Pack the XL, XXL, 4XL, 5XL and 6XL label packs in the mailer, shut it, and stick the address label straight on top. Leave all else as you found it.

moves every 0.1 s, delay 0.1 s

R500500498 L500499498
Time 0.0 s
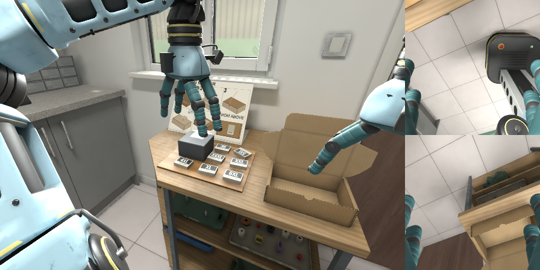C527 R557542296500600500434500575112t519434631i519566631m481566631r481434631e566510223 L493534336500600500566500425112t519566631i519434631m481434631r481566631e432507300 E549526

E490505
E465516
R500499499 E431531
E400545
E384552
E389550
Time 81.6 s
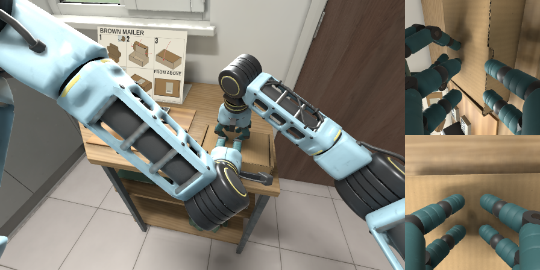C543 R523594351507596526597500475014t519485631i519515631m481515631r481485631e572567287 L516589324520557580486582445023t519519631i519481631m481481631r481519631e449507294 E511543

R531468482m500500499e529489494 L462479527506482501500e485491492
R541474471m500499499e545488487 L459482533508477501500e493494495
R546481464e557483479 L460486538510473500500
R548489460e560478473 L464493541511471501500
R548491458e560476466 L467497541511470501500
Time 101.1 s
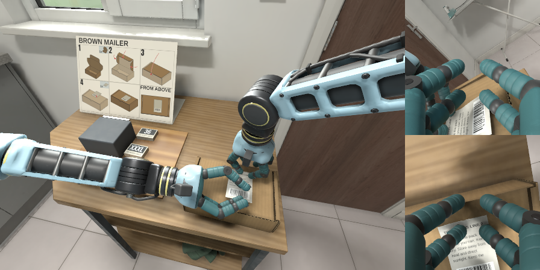C543 R530595320508598516588500453014t519485631i519515631m481515631r481486631e570502263 L520586296599511488483562423014t519515631i519484631m481485631r481516631e395553294 E511543

Rr500493502
hold
hold
hold
hold
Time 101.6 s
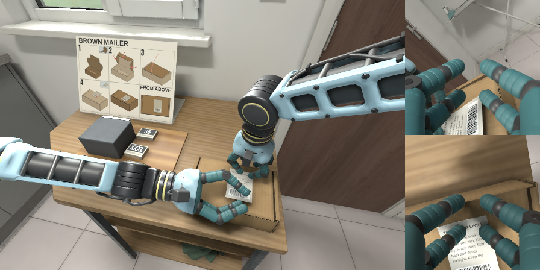C543 R530595320508598516588500453014t519485631i519515631m481514631r481485631e570502263 L519586294599511488483562423014t519515631i519484631m481485631r481515631e394553293 E511543

hold
Rm500501501 L501501501
Rr500493503 L501501502
hold
hold
hold
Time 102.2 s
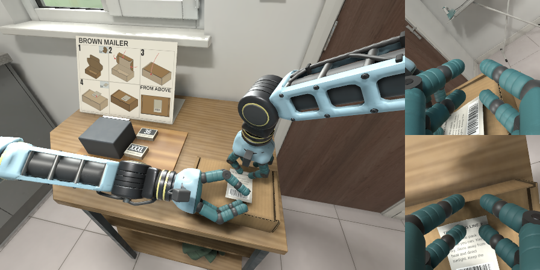C543 R530595320508598516588500453014t519485631i519515631m481515631r481485631e570502263 L519586294599511488483562423014t519515631i519484631m481485631r481515631e394553293 E511543

L496500503500501500500t500506500i500495500m500494500r500505500
L490499506501502501500t500518500i500483500m500482500r500517500
Rm500502502 L482497511503504501500t500519500i500481500m500481500r500519500
L476496515504505502500
Rr500493504 L472496520504507503500
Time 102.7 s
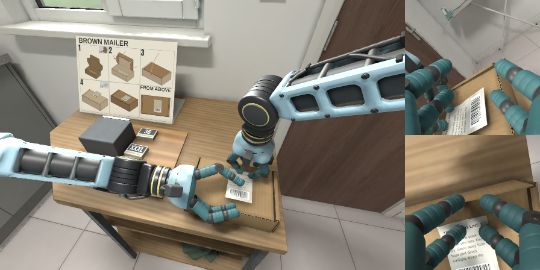C543 R530595320508598516588500453014t519485631i519515631m481515631r481485631e570502263 L515585296598512485481563425046t519532631i519469632m481469631r481531632e393550291 E511543

L471496525504508504500
L475497530504508504500
Rr500492503 L480498535505508504500m500499500
L485499538505508503500
Rr500491503 L489500539505508503500
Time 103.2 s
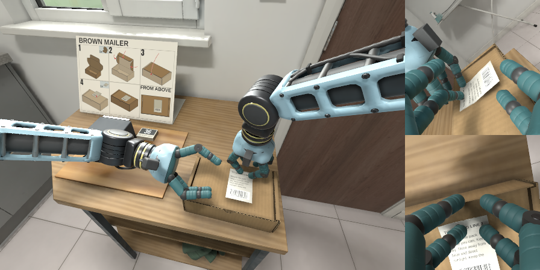C543 R530595320508598516588500453014t519485631i519515631m481515631r481486631e570502263 L504584307595518476470567432054t519535631i519465631m481465631r481535631e392540288 E511543

L491502536504507503500
L494505530503505502500
Rm500502501r500491503 L496509520502503501500
L499511510
Rr500490503 L500512504
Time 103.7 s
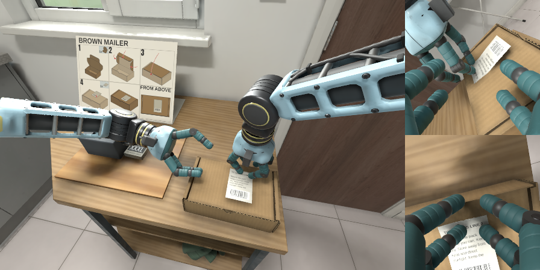C543 R530595320508598516588500453014t519485631i519515631m481515631r481486631e570502263 L500586320592522468462569438054t519535631i519465631m481465631r481535631e398537294 E511543

L501510501
hold
L501505501r500504500
Lr500507500
Rr500490503 Lr500508500
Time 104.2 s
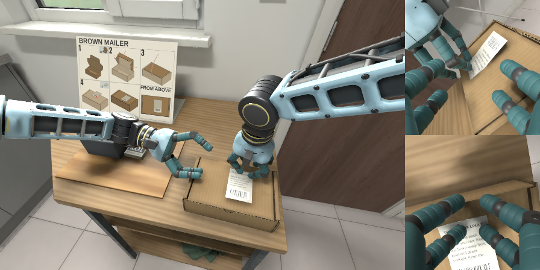C543 R530595321508598516588501453014t519485631i519515631m481515631r481486631e570502263 L500588320592522468462569438054t519535631i519465631m481465631r481530631e399538295 E511543

Lr500510500
R501510502501499499500 Lr500511500
R500509503503493498500r500490503 L501504502r500512500
R498507505505486497500 L501505502r500513500
R496506506507481496500 Lr500514500
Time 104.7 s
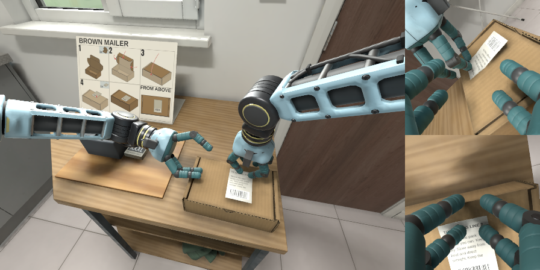C543 R530595321508598518590501456014t519485631i519515631m481514631r481485631e570502264 L500588320592523468462569438054t519535631i519465631m481465631r481530630e399538295 E511543

R496505506507481497500r500489504 Lr500515501
R496506504506487498500 Lr500516501
R497506500503493499500 Lr500517500
R497507493 L500506501r500518500
R496507487r500487504 Lr500519500
